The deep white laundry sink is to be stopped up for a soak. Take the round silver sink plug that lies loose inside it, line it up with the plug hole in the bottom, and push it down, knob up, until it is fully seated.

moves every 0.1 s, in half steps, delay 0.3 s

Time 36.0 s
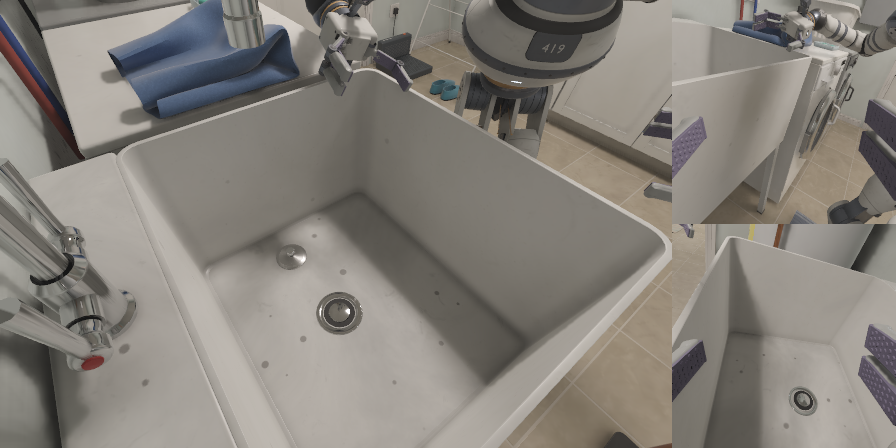C549 R512564379540529413417472452120e499558495 L605572345411507546544479587120e684528365

hold
R501502498501500498500
R502506491506500495500
R506514479515498487500e478492473
R508524466527498478500e464482452
R510536454538500473500e454472432
R510544447549504472500e449460416
R506550442561510473500e447444402
R499552442565518477500e454434395
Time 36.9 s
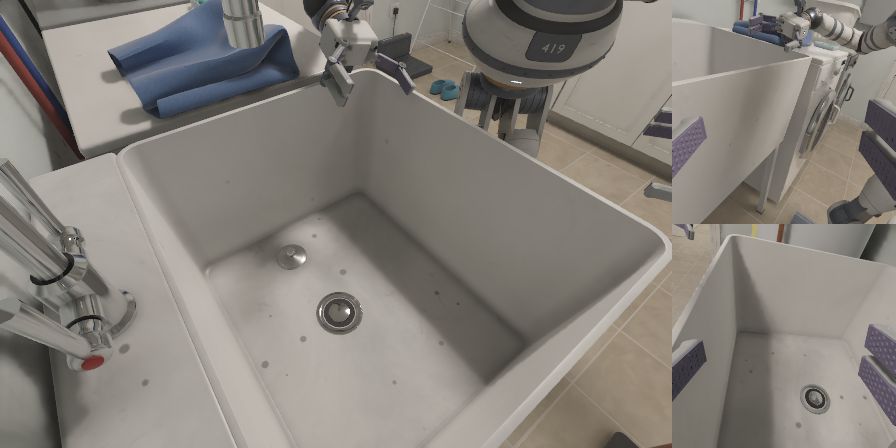C549 R513566376542532415416480450120e495556490 L605572345411507546544479587120e684528365

R491550443568526484500e464424389
R480542447563534493500e477418392
R469534451558540499500e488418398
R461520455548542506500e501420410 Le497496500
R459512464540540510500e508430423
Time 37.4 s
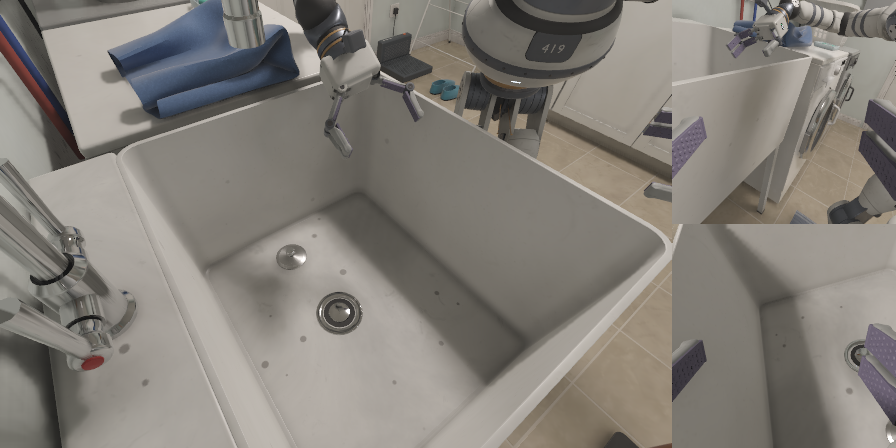C549 R514578361546560435412525461120e484543466 L605571345411507546544479588120e684528365

R461502473529536512500e511446443
R469496481517528511500e511458463
R483496489508516506500
R492498497
hold
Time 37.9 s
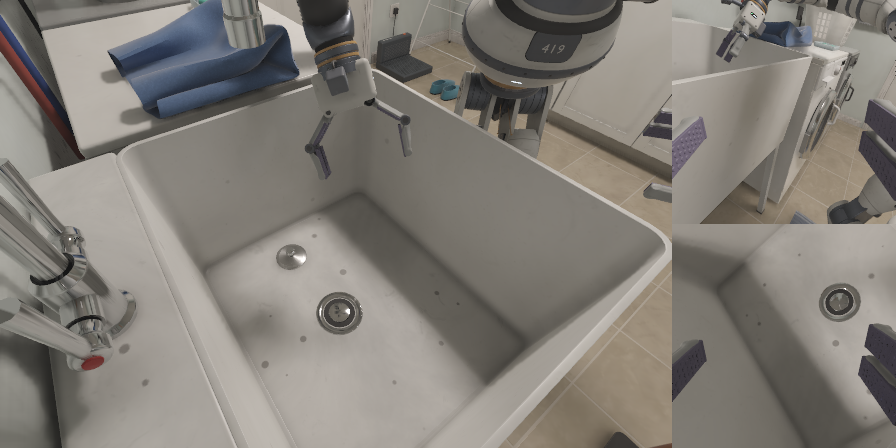C549 R506583351526584452405530502120e484525446 L605572345411507546544479587120e683527365

hold
hold
R500502500502500501500
R498514499504506501500
R491538498513518500500
R483570499522536497500e514478455
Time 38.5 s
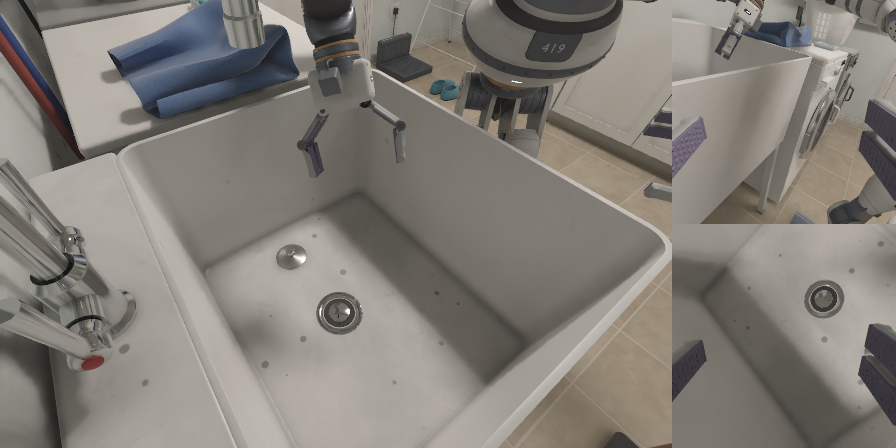C549 R504583350520586454404528510120e485522443 L605572345411507546544479587120e683527365

R469596504530550500500e524470433
R456614512534564505500e534468415
R441620518530572513500e545472401
R426612521524576521500e557478392
R420592519517572528500e562490396
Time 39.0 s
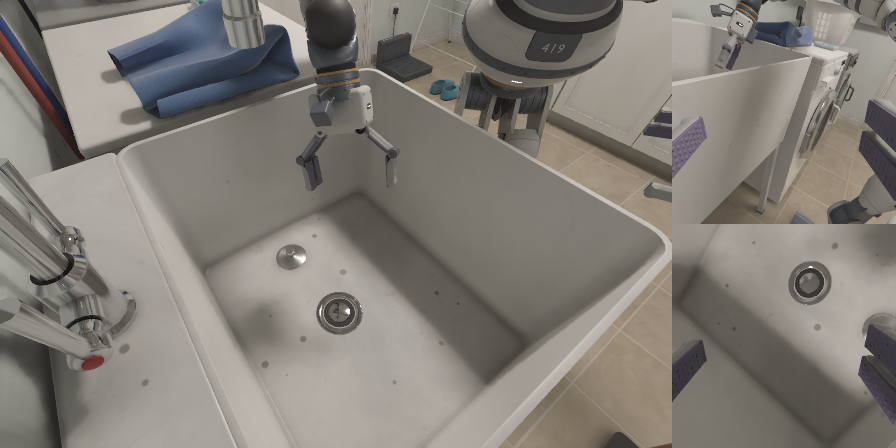C549 R501592350514591460407526527120e487518435 L605572345411507546544479587120e683527365

R419572514507564530500e566500400
R426550504499554532500e569502412
R439528494494540528500e564504426
R457516490493528522500e555510441
R476504489493516512500e535506464
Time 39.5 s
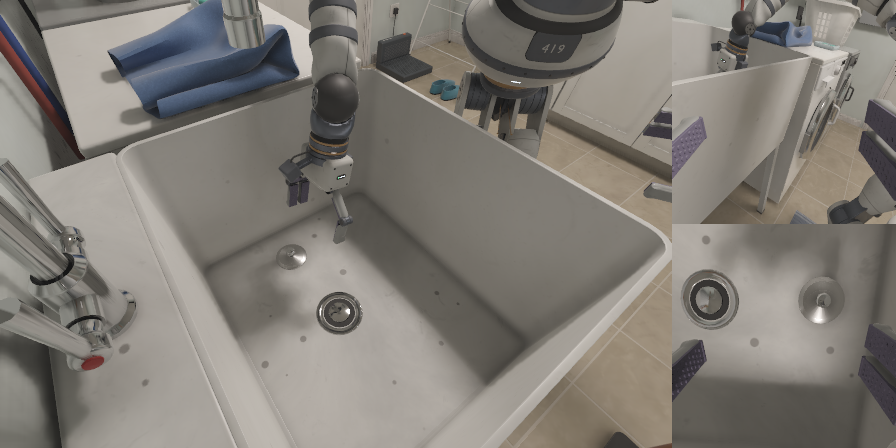C549 R486618354484597481437505578120e500515411 L605572345411507546544479588120e683527365

R491502496e518502483
R496500499499502502500e508500493
Re505498496
R500500500
hold
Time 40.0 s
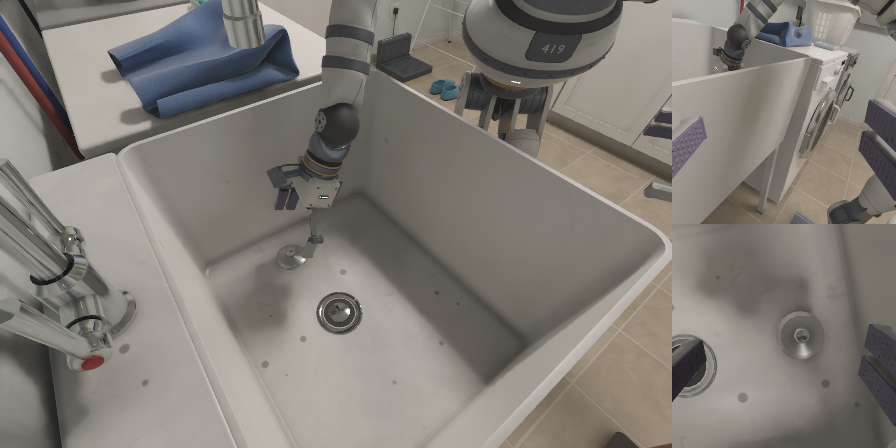C549 R475624353464592484460500592120e510517400 L605572345411507546544479587120e683527365

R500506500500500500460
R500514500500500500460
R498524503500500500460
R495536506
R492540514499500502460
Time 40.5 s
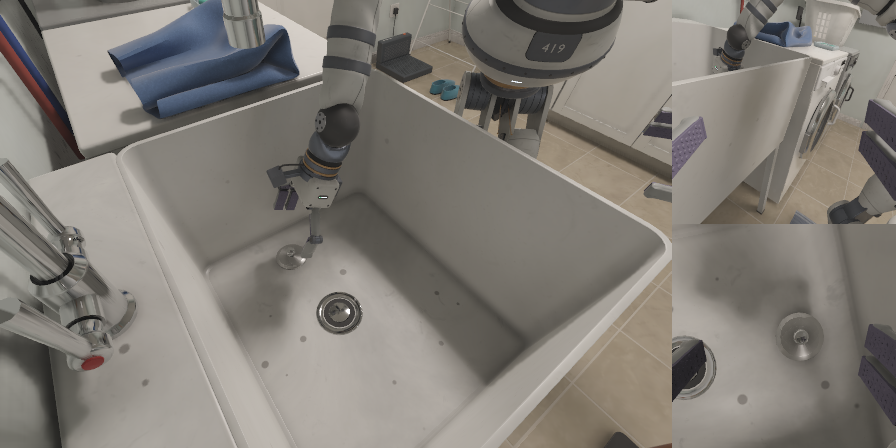C549 R474624353463592484460500592120e511517399 L605572345411507546544479587120e683527365

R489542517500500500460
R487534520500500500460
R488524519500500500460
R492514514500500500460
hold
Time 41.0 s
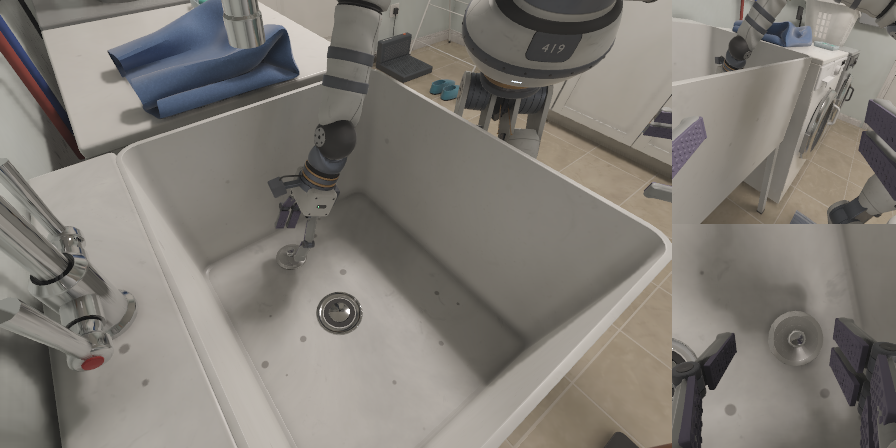C549 R473632355463591484460500592080e512523397 L605572345411507546544479587120e683527365

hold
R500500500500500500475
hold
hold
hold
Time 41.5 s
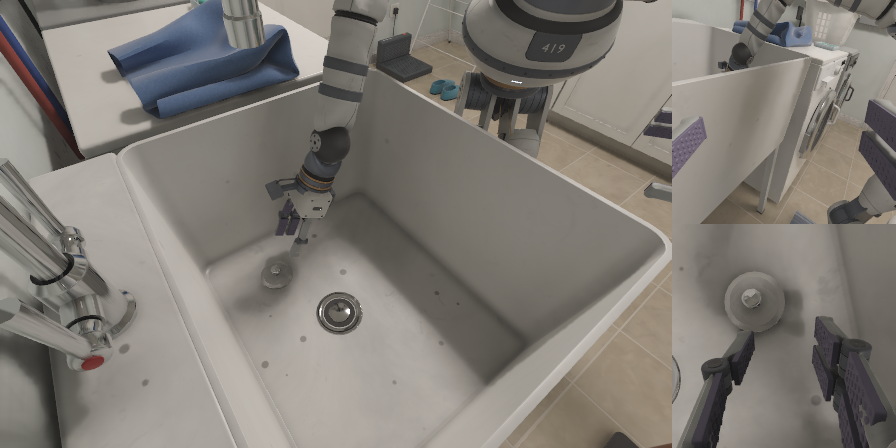C549 R471636357463592484460500592041e511525397 L605572345411507546544479587120e683527365

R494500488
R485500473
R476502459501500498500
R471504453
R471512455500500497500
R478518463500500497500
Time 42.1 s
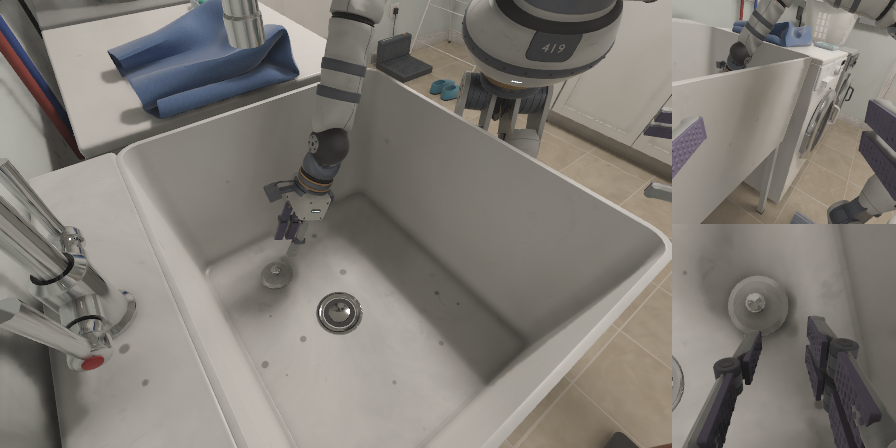C549 R470636355463592484460500592038e509527398 L605572345411507546544479587120e683527365

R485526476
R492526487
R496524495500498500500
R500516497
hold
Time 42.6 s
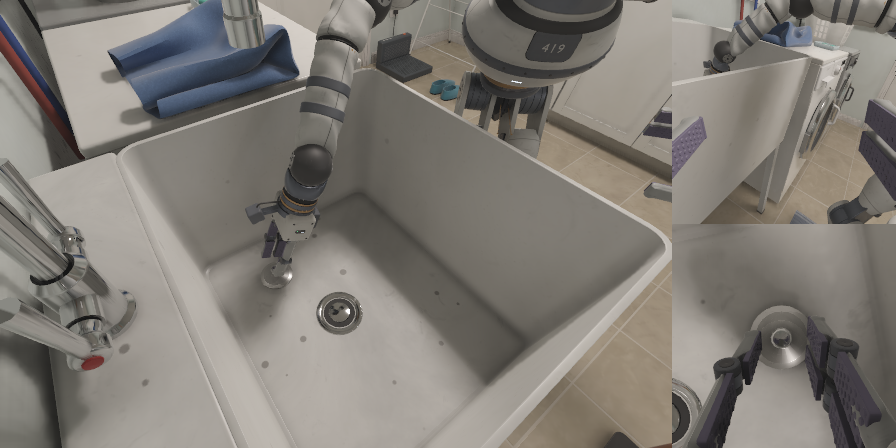C549 R465639346465593486461500592038e506540400 L605572345411507546544479588120e683527365

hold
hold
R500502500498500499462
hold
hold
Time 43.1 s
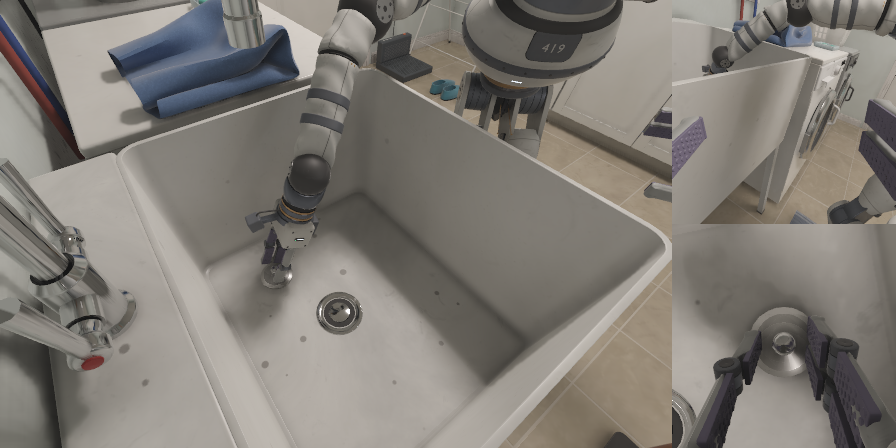C549 R464642345465593485460500592038e507545400 L605572345411507546544479587120e683527365

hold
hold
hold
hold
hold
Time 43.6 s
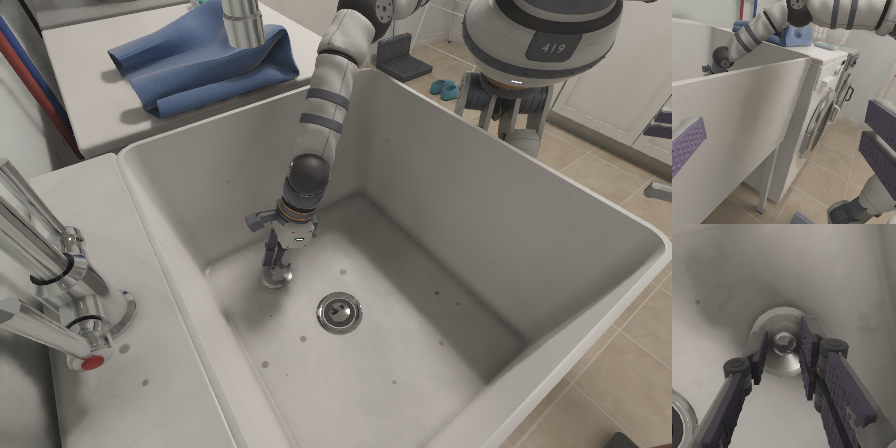C549 R464642345466593485460500592020e506545400 L605572345411507546544479587120e683527365

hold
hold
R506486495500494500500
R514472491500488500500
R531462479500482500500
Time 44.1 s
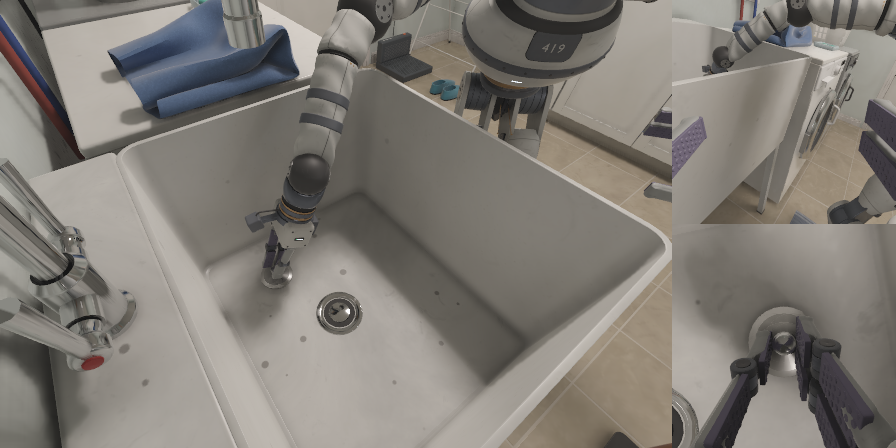C549 R464642345466593485460500592019e506545400 L605572345411507546544479587120e683527365

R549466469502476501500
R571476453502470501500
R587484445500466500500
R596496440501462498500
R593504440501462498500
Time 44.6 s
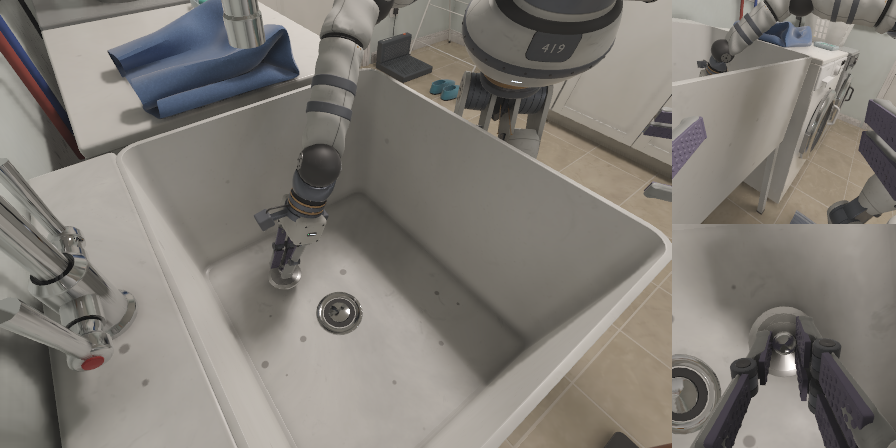C549 R471636341467593480448500585019e507538399 L605572345411507546544479587120e683527365

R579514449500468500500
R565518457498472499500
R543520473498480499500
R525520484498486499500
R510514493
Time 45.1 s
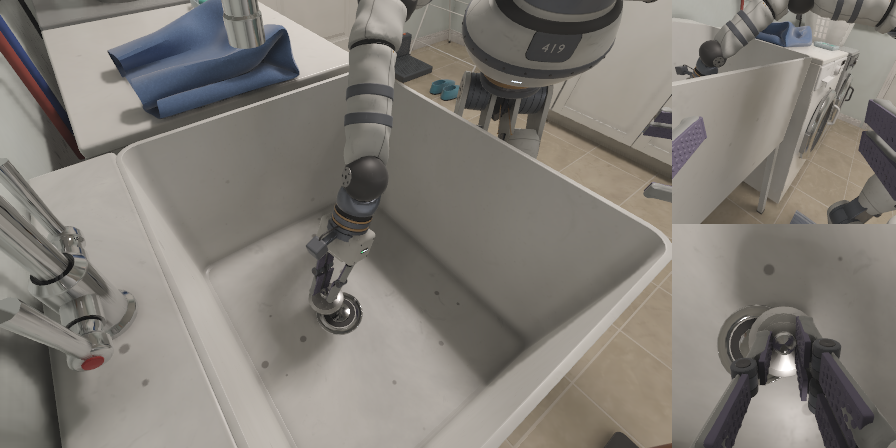C549 R492636328474593473426499567019e514537393 L605572345411507546544479587120e683527365

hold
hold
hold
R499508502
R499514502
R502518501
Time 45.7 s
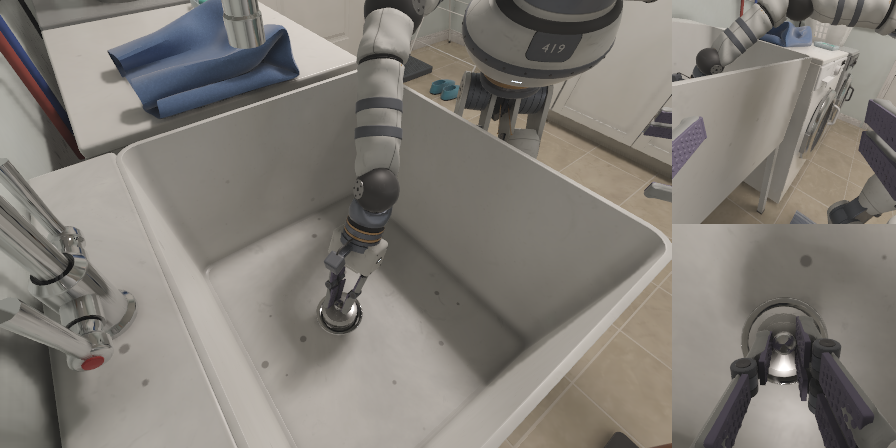C549 R497640325477593470420500560019e517541392 L605572345411507546544479587120e683527365

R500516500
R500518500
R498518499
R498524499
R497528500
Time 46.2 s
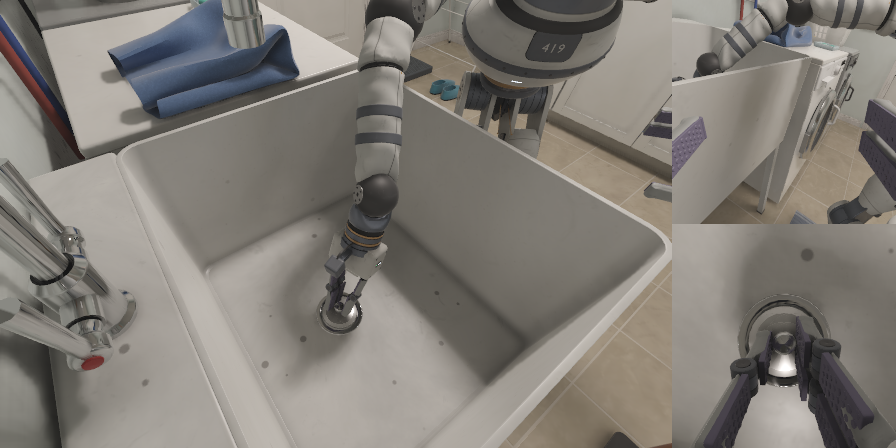C549 R497642325477593470420500560019e517544392 L605571345411507546544479587120e683527365

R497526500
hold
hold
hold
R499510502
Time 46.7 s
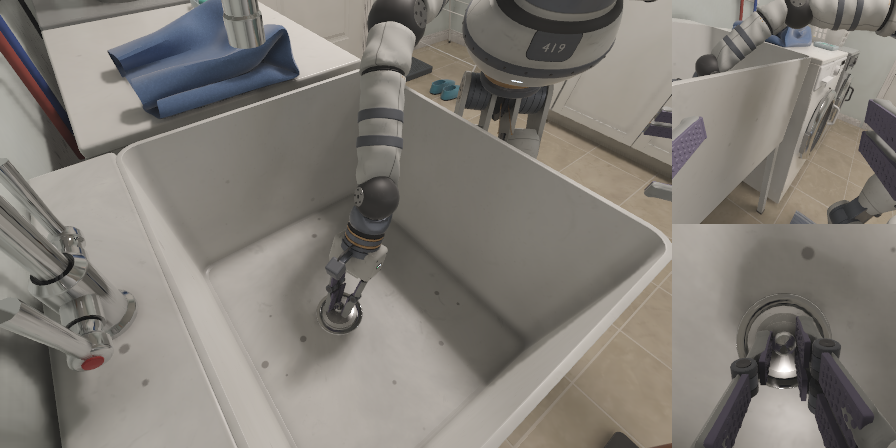C549 R497644325477593471420499560019e518546392 L605572345411507546544479587120e683527365

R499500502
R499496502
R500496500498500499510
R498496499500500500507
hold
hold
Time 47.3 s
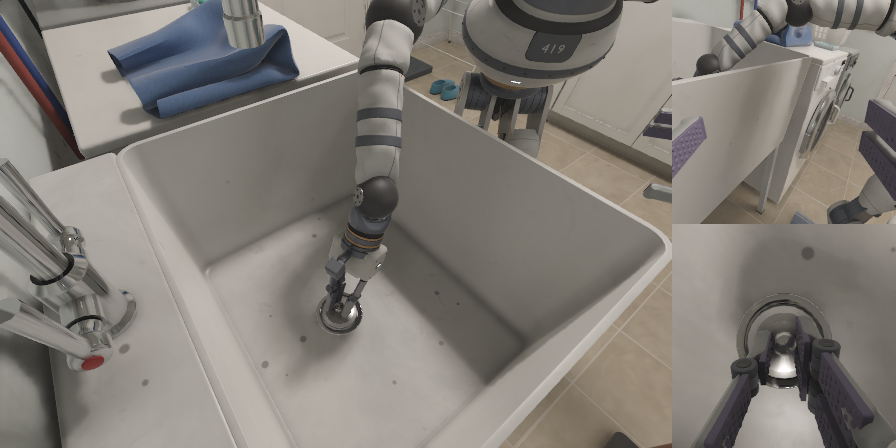C549 R497643325477593470420500560019e517545392 L605572344411507546544479587120e683527365

hold
hold
R502498501
R502482501497500500500
R502460501496500502534
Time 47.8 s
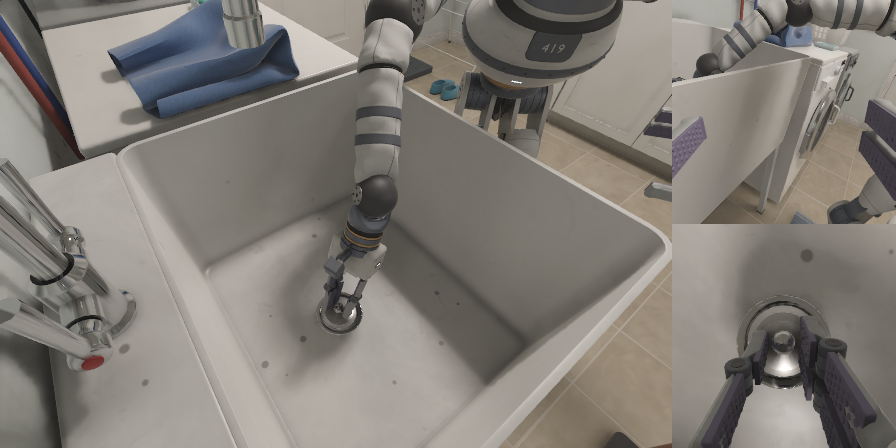C549 R497643325477593470420500560026e517545392 L605571345411507546544479587120e683527365

R503436502494500505500e502422497
R507418508492500507500e510402497
R509400512491500508500e519386502
R511390516491500508500e527382508
R511400516492500507500e530396513 Le498500499
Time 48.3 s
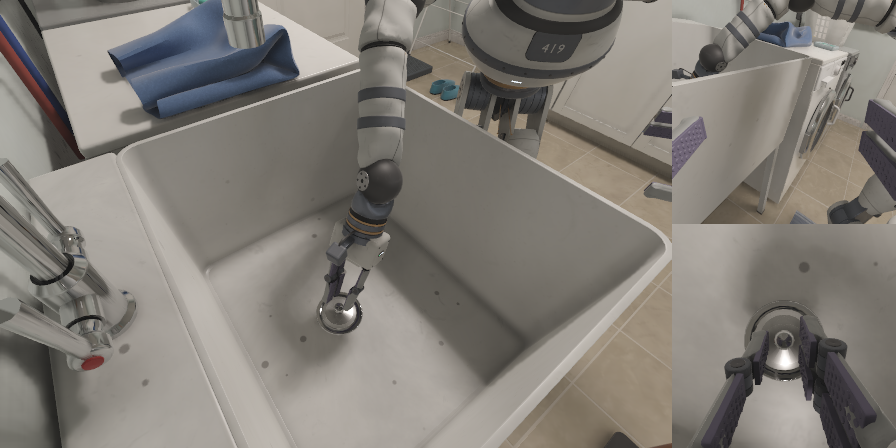C549 R498634325475591467420500560026e517536392 L605571345411507546544479587120e683527365

R509420514494500505500
R506452509
hold
hold
hold
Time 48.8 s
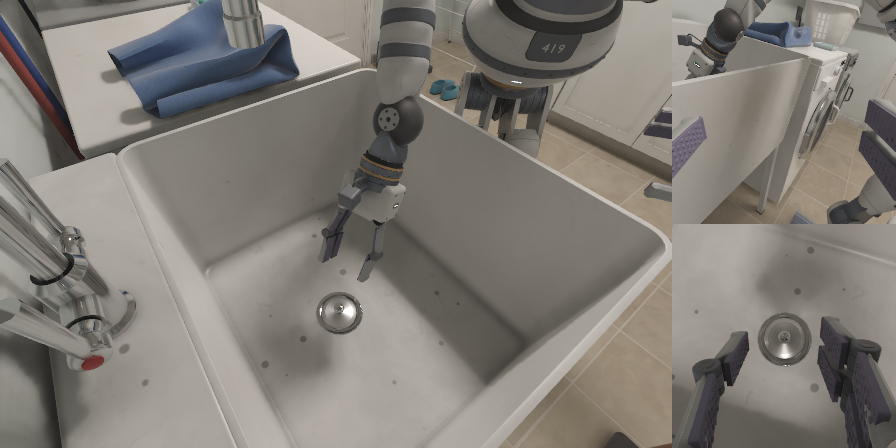C549 R500611328471587460420501560060e523511394 L605572345412507546544479587120e683527365

hold
hold
R500500500
hold
hold
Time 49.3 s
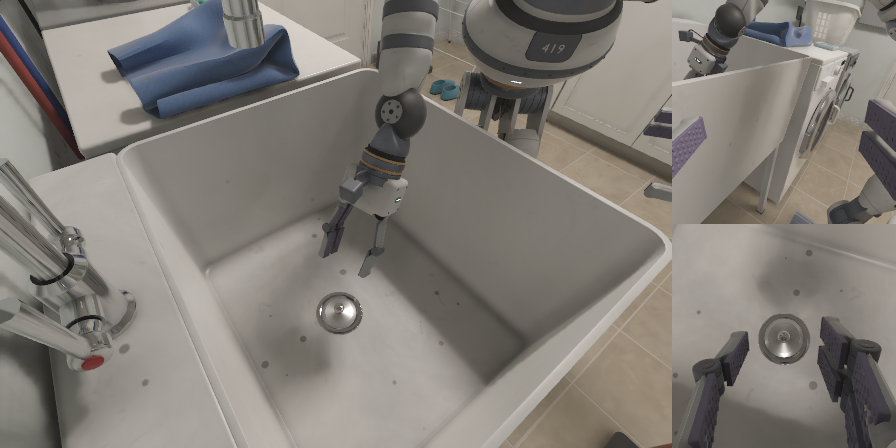C549 R500610329470587460420500560060e523508394 L605572345411507546544479587120e683527365

hold
hold
hold
hold
hold
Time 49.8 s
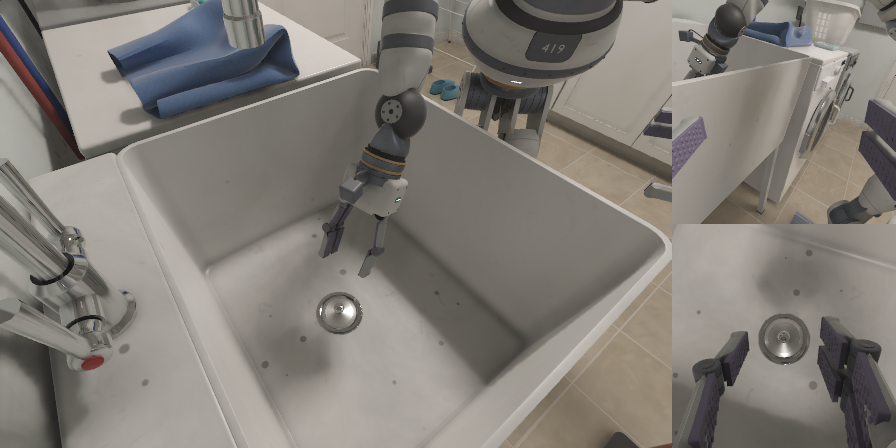C549 R500610329470587460420500560060e523508394 L605572345411507546544479587120e683527365

done
